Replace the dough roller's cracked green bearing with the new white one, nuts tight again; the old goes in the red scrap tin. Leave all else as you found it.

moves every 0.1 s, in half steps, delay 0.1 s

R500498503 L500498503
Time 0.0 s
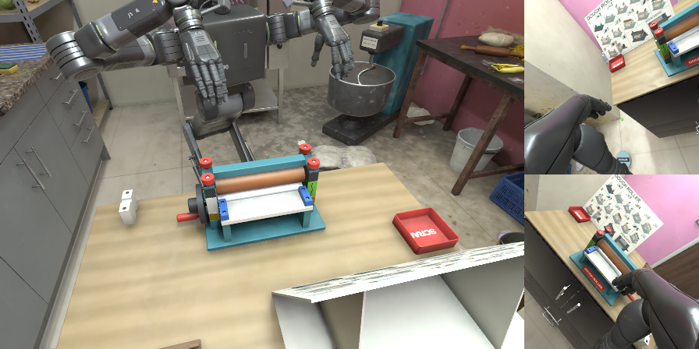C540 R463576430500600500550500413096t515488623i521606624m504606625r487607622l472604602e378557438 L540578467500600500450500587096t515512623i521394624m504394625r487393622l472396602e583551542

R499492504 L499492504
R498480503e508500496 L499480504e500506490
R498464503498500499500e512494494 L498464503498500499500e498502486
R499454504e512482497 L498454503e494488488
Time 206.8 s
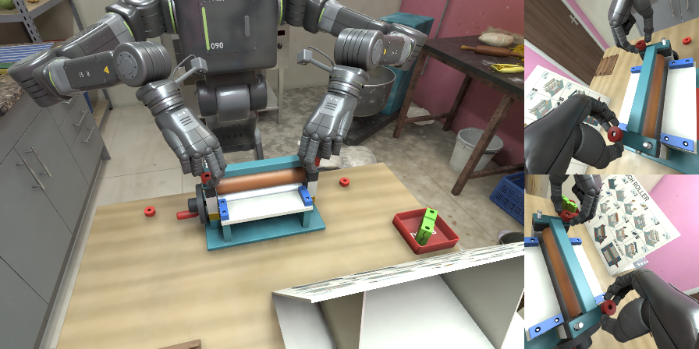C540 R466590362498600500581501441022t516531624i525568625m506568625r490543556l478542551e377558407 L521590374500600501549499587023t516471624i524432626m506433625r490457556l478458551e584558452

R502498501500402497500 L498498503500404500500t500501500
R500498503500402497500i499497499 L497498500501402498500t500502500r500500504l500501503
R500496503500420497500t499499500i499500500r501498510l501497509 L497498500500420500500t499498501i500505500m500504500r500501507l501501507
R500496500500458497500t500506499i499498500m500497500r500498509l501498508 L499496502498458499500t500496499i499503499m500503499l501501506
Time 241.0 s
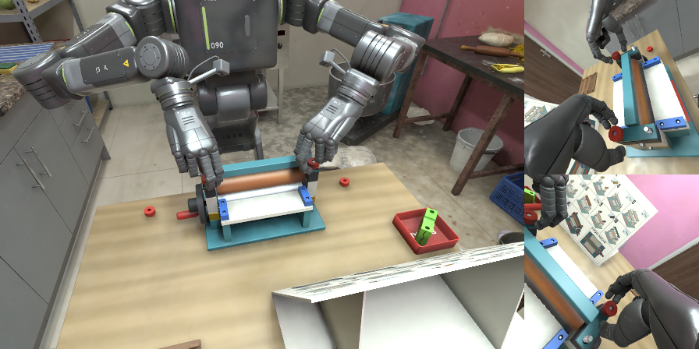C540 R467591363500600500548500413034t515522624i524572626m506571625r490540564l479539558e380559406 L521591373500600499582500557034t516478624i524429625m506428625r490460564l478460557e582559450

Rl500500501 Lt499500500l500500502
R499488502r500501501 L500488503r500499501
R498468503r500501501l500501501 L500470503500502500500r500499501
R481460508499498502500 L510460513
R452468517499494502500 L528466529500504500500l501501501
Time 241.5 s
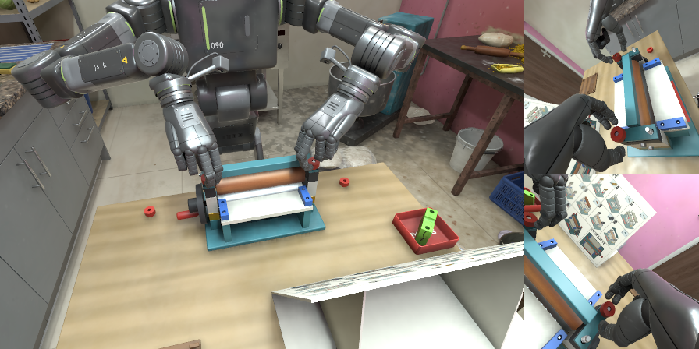C540 R467588363501600500548500412034t515522624i524572626m507571625r491540566l479539559e380558405 L522588373500600500582500557034t515478624i523429625m506428625r490460566l478460559e582558450

R425486524500490500500 L548484549500508500500
R403508530500488500500 L564506565502510501500
R393530533500488500500 L572530571502512501500
R399546532500488500500 L570550567500512500500
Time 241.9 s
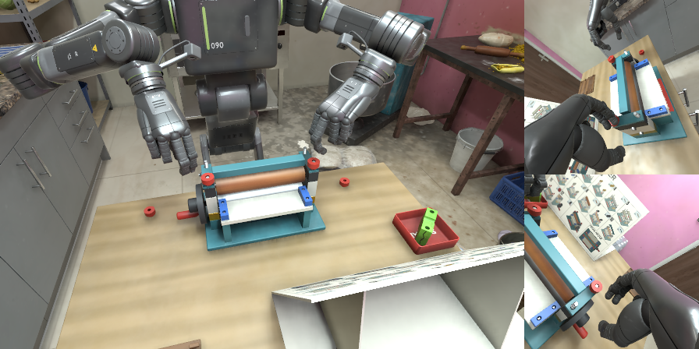C540 R452585367500600500554500416034t515522624i524572626m507571625r491540566l479539560e366556413 L531585383500600500585500553034t515478624i523429625m506428625r490460566l479461560e589557459

R407564528500488500500 L564568561501512498500e535514574
R420578523502488501500 L554582551501512498500
R437590518502488501500 L541592538502512501500
R458596513501488498500 L526596525502512501500
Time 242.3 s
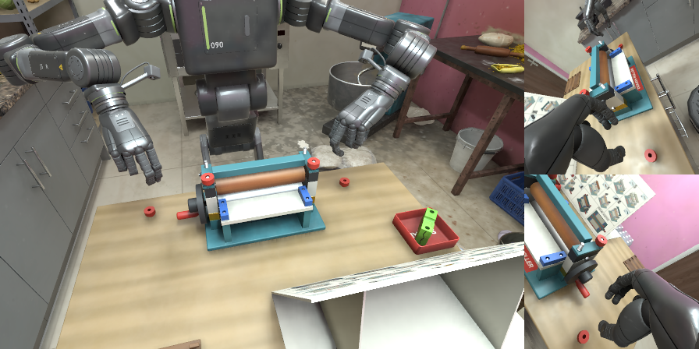C540 R431599373500600500561500421034t515522624i524572626m507571625r491540566l479539560e348556431 L545599396500600500590500544034t515478624i523429625m506428625r490460566l479461560e596561475

R474590508500490500500e489508522 L516586515500508500500
R486566505500494500500e497506508 L507562508500504500500
R494540501 L502538504
R499516502 L500516503500502500500
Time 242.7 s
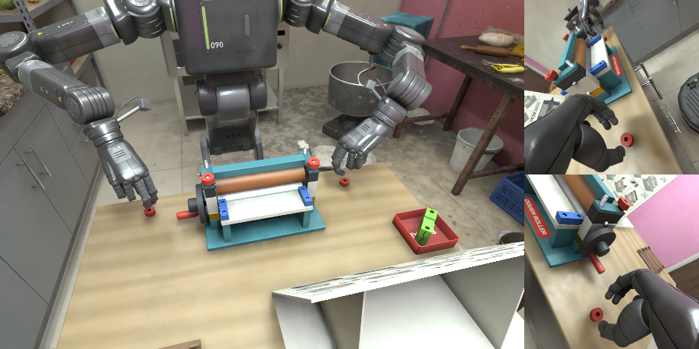C540 R425617375500600500567500426034t515522624i524572626m507571625r491540566l479539560e344557437 L549617400499600500592501539034t515478624i523429625m506428625r490460566l479461560e596567479

R500502503
hold
hold
R502514501 L499514502
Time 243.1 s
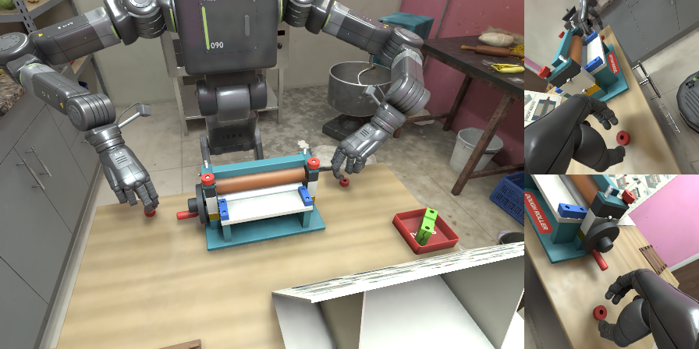C540 R425620375500600500567500426034t515522624i524572626m507571625r491540566l479539560e345558437 L549620400499600500592501538034t515478624i523429625m506428625r490460566l479461560e596568479

R502530501 L497530500
R502536501 L499536502
R499530502 L500530500
R499516502 L500516500
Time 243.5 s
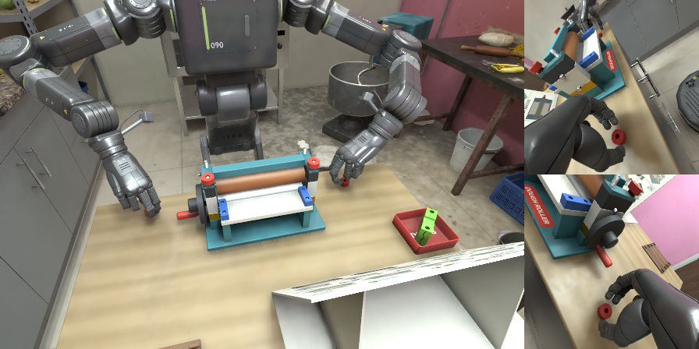C540 R425625375500600500567500426034t515522624i524572626m507571625r491540566l479539560e345560436 L549625400499600500593500538034t515478624i523429625m506428625r490460566l479461560e595570479

L500504503
hold
hold
Rt500502500i500496500m500497500 Lt500497500i500503500m500503500
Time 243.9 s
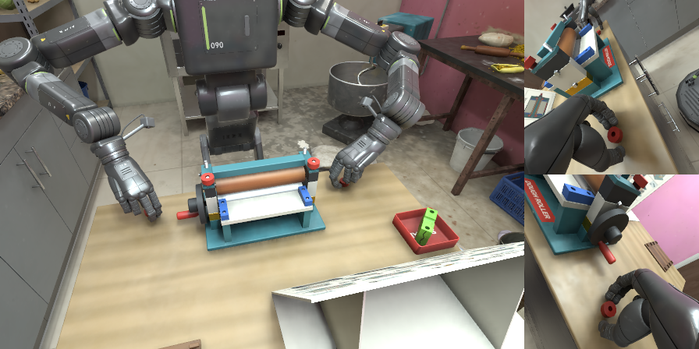C540 R425627375500600500567500426034t515522624i524572626m507571625r491540566l479539560e346561436 L549627400499600500592501538034t515478624i523429625m506428625r490460566l479461560e595571479

Rt500507500i500494500m500495500 Lt500495500i500505500m500505500
Rt500509500i500494500m500495500 Lm500505500
Rt500504500i500494500m500495500 Lt500496500i500505500m500505500
Rt500503500m500495500 Lt500496500i500505500m500505500
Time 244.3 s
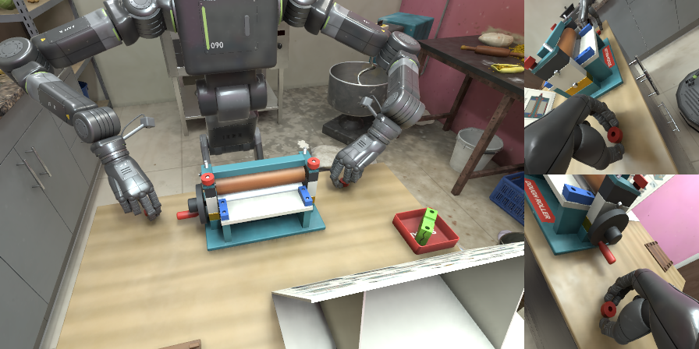C540 R425627375500600500567500426023t515528624i524566626m506567625r491540566l479539560e346561436 L549627400499600500592501538025t515473624i523433625m506433625r490460566l479461560e595571479

Ri500497499m500499499 Lt500496500
Rt501510497i499496498m500498498r500500498l500500498 Lt500497499i500501499m500501499r500500499
Rt502517495i499494498m499495498r500500497 Lt501490497i499503498m500503498r500500497l500500498
Ri499493498m499494498l501500497 Lt501484495i499507498m499506497
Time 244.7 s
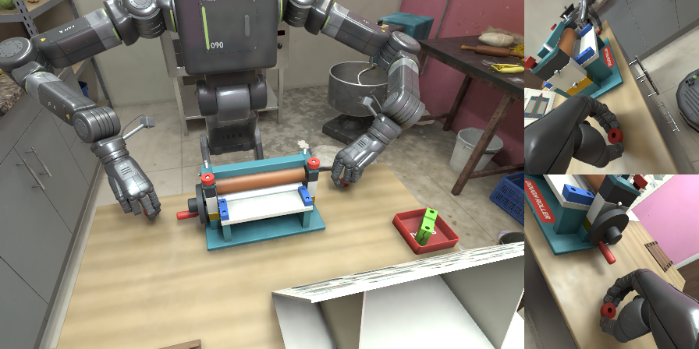C540 R425627375500600500567500426020t515529624i524564625m507565625r491540566l479539559e346561436 L549627400499600500592501538020t515472625i524436625m506436625r490460566l479461560e595571479

Ri499491498m500493498r499500497 Lm499507497r500500497l501500497
Ri499490497m500492497r499500497l501501498 Lt501485496i499509498m500508498r500500497
Rr500500497l500500498 Lm500508497r500500497l501499497
R502496501500498500500t501515495r500500497l500500498 L499494502r500500497
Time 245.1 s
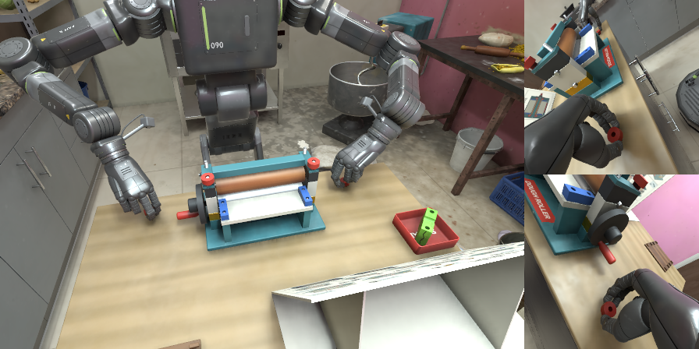C540 R425627375500600500567500426017t515532624i524564626m506564625r490540562l479540556e346561436 L549627400499600500592500538018t515469624i524436625m506437625r490460562l479461557e595571479

R502476501500490500500 L499476502t501485495r500500497l500500498
R502454501500478500500r500501497l500501498 L498452499498502499500l500500498e508476496
R502440501499458502500 L492424497498504499500r500499497l500500498
R504434501500440500500 L484402495500504500500
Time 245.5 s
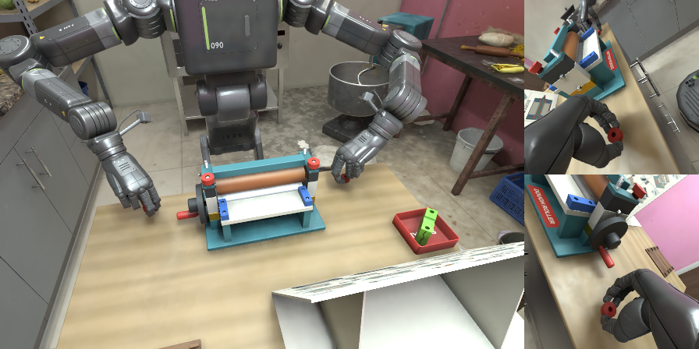C540 R425623375500600500573500432017t515532624i525563625m506564625r490540559l479540554e345559436 L549622400500600500593500537017t515469624i524436625m506437625r491460559l479461554e596569479

R507432500500432500500r500501498l500501498 L470394490502506501500
R513432500500430500500 L458394483502508501500r499499499l500499499
R518434499501428498500 L444398478500506500500
R524434501501428498500r499502499 L435406474501506498500
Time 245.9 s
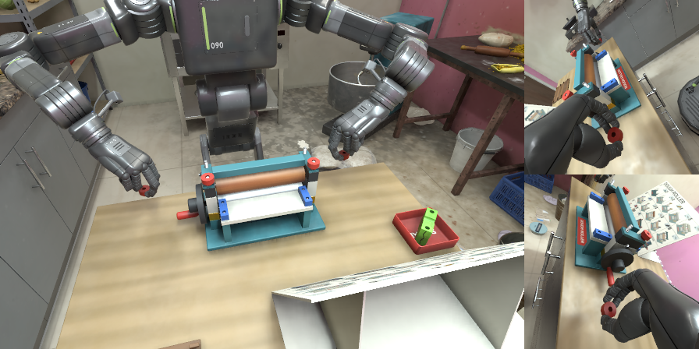C540 R426609375499600500596500473017t515532624i525563625m506564625r490542556l478541551e347556432 L542601397500600500594501533017t515469624i524436625m506437625r490459557l479460552e595563473

R529436502500428500500 L423420470501508498500r500499499l500499499e465470426
R532438501502430501500 L418434469500506500500
R536442502502430501500e568490433 L428460473499504502500
R543446502499430502500e575484434 L443488480499504502500
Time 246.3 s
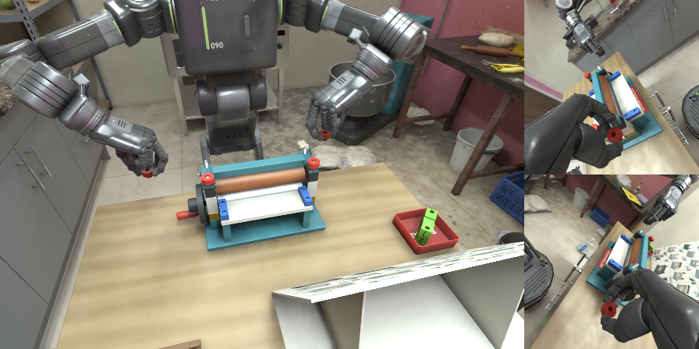C540 R432595375500600500596500526017t515532624i525563625m506564625r490543555l478542551e358557420 L526583390500600500596499529017t515469624i524436625m506437625r490458556l478459551e588557458

R550450503499430502500e584482435 L466512489
R555456504500430500500e590482440 L488524499500502500500
R559462504500428500500e600478443 L500518503
R560468503499430502500e599462451
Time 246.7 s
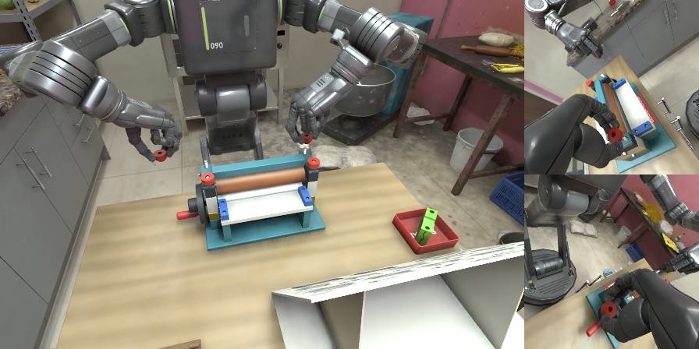C540 R442584375501600500569499572017t515532624i525563625m506564625r490543555l478542551e375553407 L518584387500600500596500526017t515469624i524436625m506437625r490458556l478459551e583557452

R563474502499430502500e601444458
R563484502499432502500e602436467
R562498504500432500500e601444478 Le498502499
R553512502500438500500e591458486
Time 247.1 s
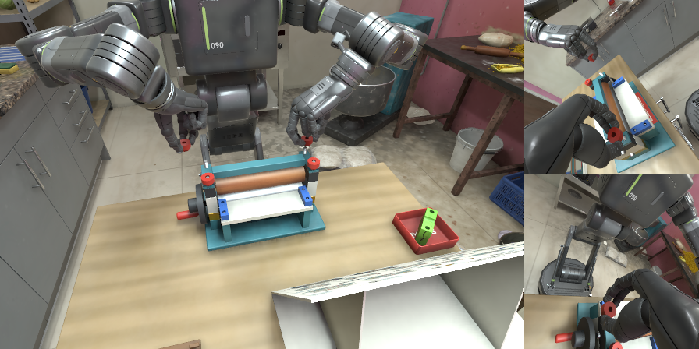C540 R456579375500600500523500597017t515532624i525563625m506564625r490543555l478542551e397543398 L518585387500600500596500526017t515469624i524436625m506437625r490458556l478459551e583558452

R533522502500458500500e562470497 L499498502
R513530502498476499500e531484498 Li499509497m500506498r500499500
R499520502498490499500
R496504502
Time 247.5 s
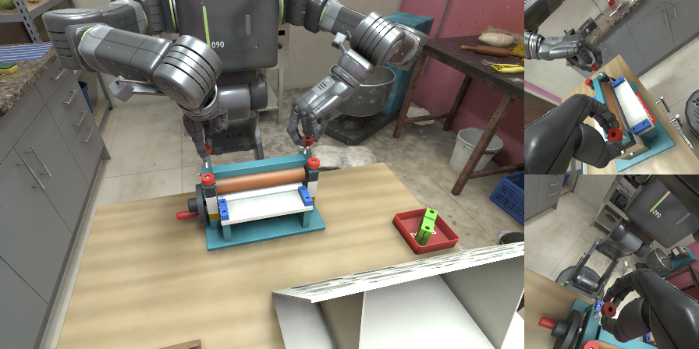C540 R464584375500600500490500599017t515532624i525563625m506564625r490543555l478542551e410536397 L519585387500600500596500526017t515469624i524437625m506437625r490457556l478459551e583558452

hold
hold
hold
R497500500 L496500502
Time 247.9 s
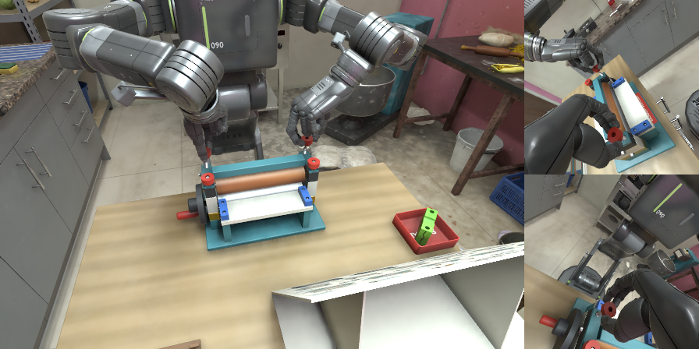C540 R464585375500600500489500599017t515532624i525563625m506564625r490543555l478542551e410536397 L518585387500600500596500526017t515469624i524437625m506437625r490457556l478459551e583558452

R497504498e504494501 L494502501
R497506498e507488500 L496506502
R497506500e506494499 L499508502
R499508502e502502501 L499508502
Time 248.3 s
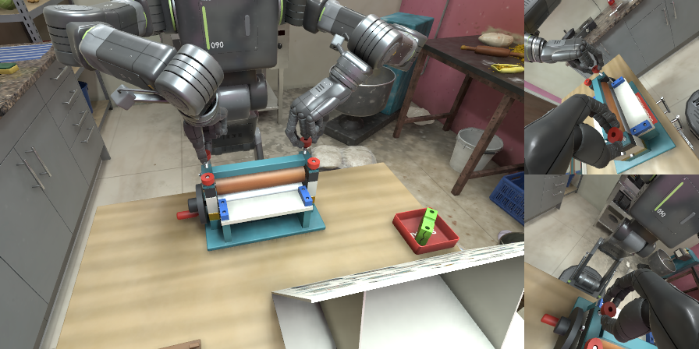C540 R464586374500600500489500599017t515532624i525563625m506564625r490543555l478542551e411534397 L518586387500600500596500526017t515469624i524437625m506437625r490457556l478459551e583558452

R499506502 L499506502
R499506502 L498506503
R498506503 L498506503
R498506503i497490497 L499506502
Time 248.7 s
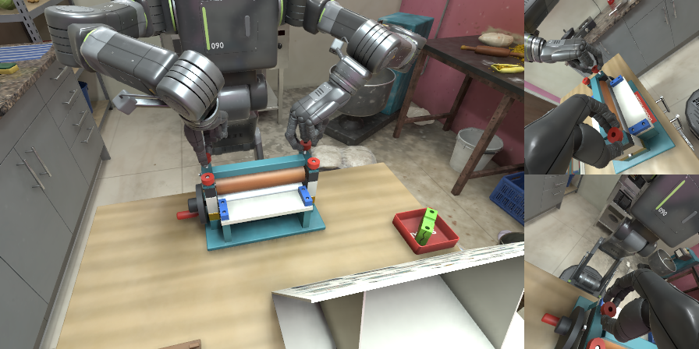C540 R464588374500600500489500599017t515532624i525563625m506564625r490543555l478542551e411535397 L518588387500600500596500526017t515469624i524437625m506437625r490457556l478459551e583559452

R499506502 L499506502
R499504502
hold
Lt503485495i498509497
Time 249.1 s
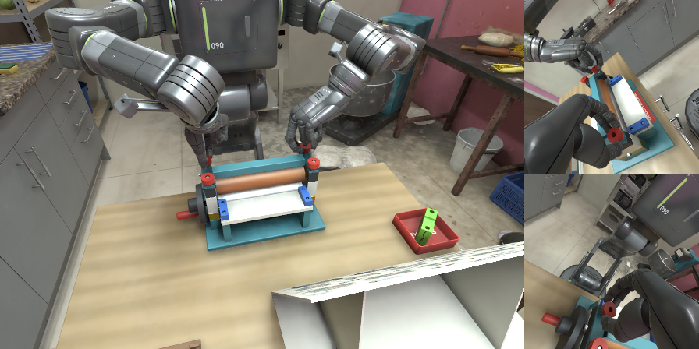C540 R464589374500600500489500599017t515532624i523563625m506564625r490543555l478542551e411536397 L518590387500600500596500526017t515470624i524437625m506437625r490457556l478459551e583560452

hold
Rt501516495
R498500503t501517494 L500500503
R499502504500506500500i499489496m501492497 L502502501500506500500t503484495m500507497
R499502504500542500500 L502502501500542500500
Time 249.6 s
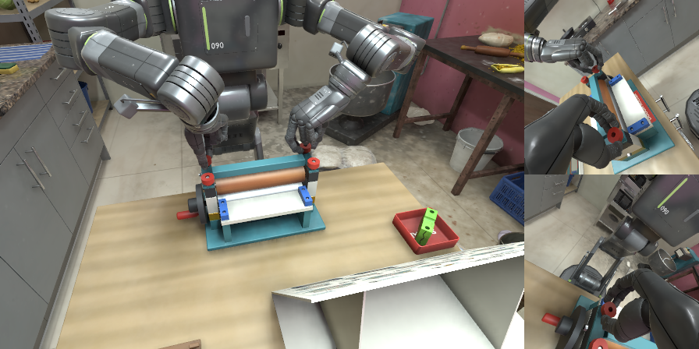C540 R463590374500600500490500599017t515532624i523563625m506564625r490543555l478542551e411536397 L518590387500600500597500526017t515469624i523437625m506437625r490457556l478459551e583560452

R498500503500580500500e434502508 L502502501498580499500t502483495i498510497
R496500502500598500500 L499502502500598497500i498512497m500508497
R496498502500602500500t503519494i498491497e404500521 L499502502501602498500
R496498502500602497500e405494526 L499502502501602498500i499512496e427464438
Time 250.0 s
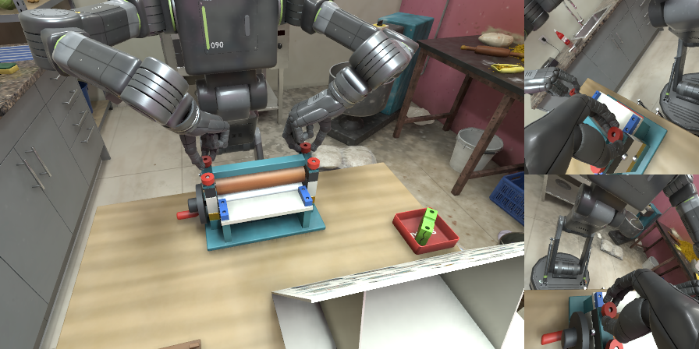C540 R463590375499600500546500589017t513531623i524562625m507564625r490543555l478542551e399536398 L518590387500600500595500469017t516469624i523436625m507437625r490457556l478459551e575559444

R498498503498600499500 L499502502500602500500e432436444
R499500502500600500500t505518494i497490497m499491497 L502502501498602499500e433422450
R499498502501594498500t504513496i498492498m499493498 L502502501500596497500t500487496i499507498m500504498e433424460
R499498502500558497500t501505499i500497499m500498499 L502502501501558498500t500496499i499502500m500502500e455450476
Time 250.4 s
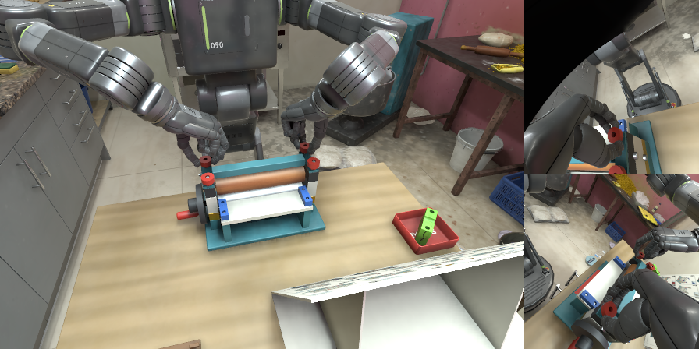C540 R463590375499600501594500533017t514532623i524563625m507565625r490543555l478542551e380534404 L517590387499600500548500412017t516470624i523437625m507438625r490457556l478459551e561548432

R499500502498514499500t499500500i501500500m501500500 L503502500500514500500t500501500i500499500m500499500e488470496
R500500500499462502500t499498500i500501500m501501500 L504502501500462500500t500501500i500499500m500499500
R500500500499420502500t499498500m500501500 L504500501498422499500t500502500i500499500m500498500e557496528
R502500501499402502500t499498500i499500499 L505500504500404500500t500502500i500498500
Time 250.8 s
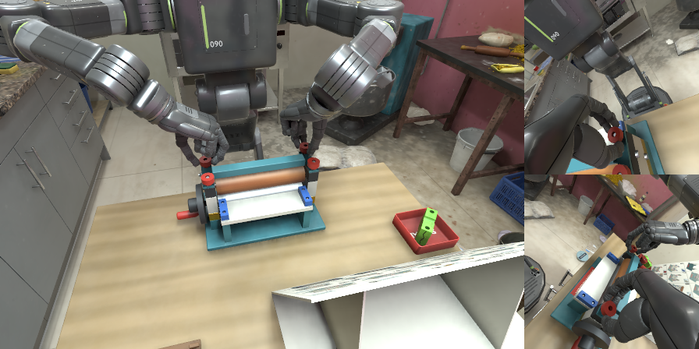C540 R463590375500600500593500537021t513531624i525566626m507567625r490543555l478542551e376532406 L517590386500600500551500414021t516472624i524435625m507436625r490457556l478459551e558540430

R502498504499398502500m500501500e592516464 L504496505500398500500t500501500m500499500
R502496504500398500500t500499500m500500499 L502496504499396502500m500501499
R500496503500400500500e597502478 L500494503499398502500
R500496503499396502500m500499500 L499494504499396502500
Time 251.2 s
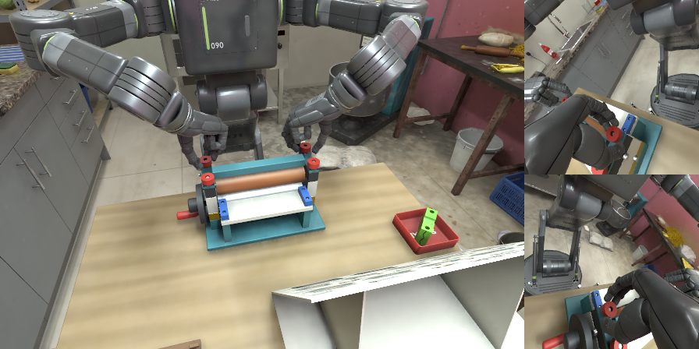C540 R463590375501600500543499590023t513529624i524566625m507568625r490543555l478542551e394537399 L518591386501600500596499472024t516473624i524433625m507434625r490457556l478459551e575541441

R500496503499406502500t502501501i500499501m499498501r500497511l501497509e586496489 L499494504499406502500t499498500i500502500m499499500r500503510l501502509
R502496504499442502500t502502501i500497501m499496501 L499494504499440502500t499499500i500501500m499500500
Rt502500500i500501500m499500500 Lt500493498i500504499m499504499r500501506l500501505
R497500500t500506498i499499499m500499499r500500501l500501501 Lt501486496i499507498m500507498r500499498l500500498
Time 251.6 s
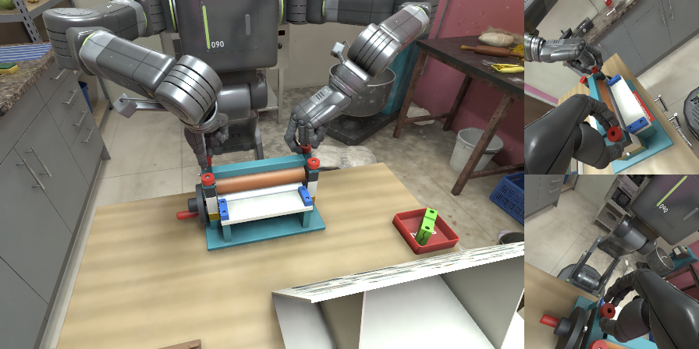C540 R464589375501600500490500600022t515528625i524564626m506565626r490540565l479538559e409536397 L518590387500600501597500526024t515471624i524433626m506433625r490460565l479461559e586538453

R497498500500508500500t500512496i499497498m500496498r500500497l501501498 L497498500499510502500t501483495i499509497m500509497r500500497
R499498502500542500500t501518494i499493498m500493497 L500498500500542500500r500500497
R498498503500576500500t501512497i500496499m500496498r500500497l501500497e440502507 L498498499498576499500t501485495i499509498m500508497r500500497l501499498
R498498503500594500500t501513496i499496499m500495498r500500497 L497498500498596499500l501499498e436512435
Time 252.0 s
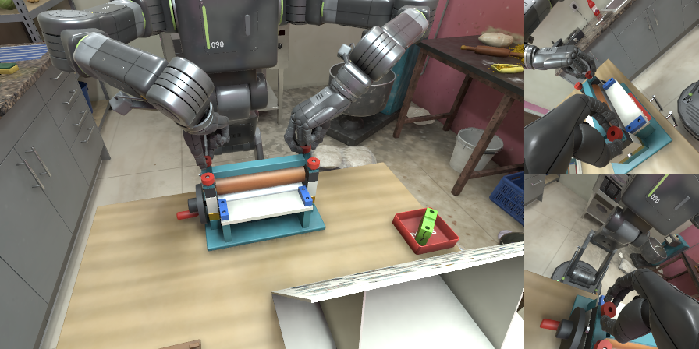C540 R464590374500600500511500599018t515531623i524563624m506565624r490540563l479539557e407537397 L518590387500600500600500505017t517467623i524434625m506435624r490459561l479461556e585540451

R498496503500600500500l500500498 L496498502500602500500t499486495r500500497l500499498
R498496503500602500500t502515496i499495499m500494498r500500497l500500498 L497498500500602500500i498509497l500500498
R498498503500602500500t502516495i499494498m499493497l500501498e408488533 L499498502500602500500r500499497l500500498e414496441
R498496503498602499500t502517495i499492498m499491497r500501497l500501498 L498498503501602498500
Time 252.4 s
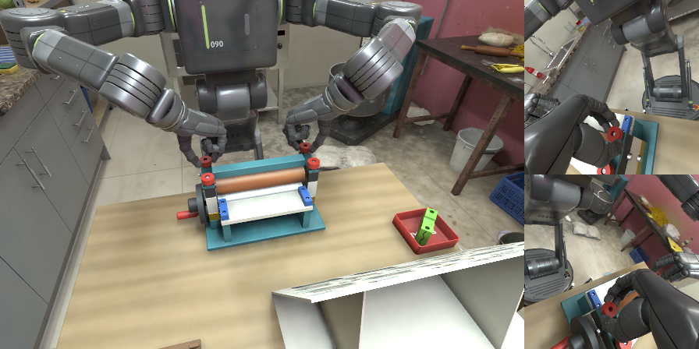C540 R463590375499600500576501565017t515532623i523564625m507565624r490540560l479539555e389536400 L518590386499600500577500436017t517467623i524435625m506436624r490459558l479460553e570542438

R498496503500594497500t501513497i499494499m500493498 L498498503500596497500t499489496i499506498m500506498e420478457
R499496502500556497500t501504499i500498500m500497500r500500501l500499500 L499498502500560497500t500496499i500502500m500502500r500501501
R499496502498512499500t500499500i500501500m501500500l500499501 L500496503501514498500t501500500i500499500m500499500l500500501
R502498501497462500500t501498499m500500499e526506485 L502498504500462500500t500501500i500498500m500498500e523494512
